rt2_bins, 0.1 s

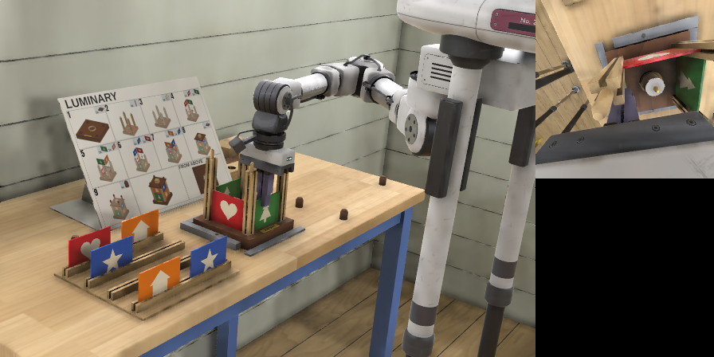R 515 195 931, 0 2 -100, 99 12 0, 2. Base. Camera -516 1288 1509, 64 -69 -33, -71 -70 7

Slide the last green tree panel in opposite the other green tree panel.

0 128 128 128 128 128 128 213 128 128 128
